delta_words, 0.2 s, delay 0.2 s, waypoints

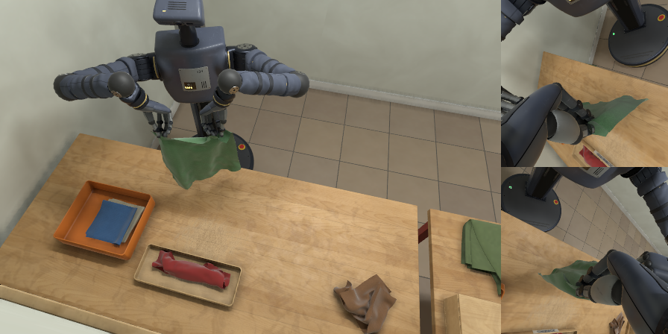R -323 852 678, 5 88 -48, 56 37 74, 0, tips 15 43 125, 20 54 127, 4 52 127, -13 47 122, -28 49 109. L -122 877 700, 6 88 -48, 71 -37 -60, 0, tips 15 -35 126, 23 -50 125, 3 -49 127, -12 -45 120, -28 -49 109. Base. Camera 1219, -1 85 53, 100 1 0

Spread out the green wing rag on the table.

R right 0 tipaway 0t502521492i500487496m500493496r500501500l500501500 L left 1 ccw 1t501481494i497511496m502506497r500500500l500500500 B500500499
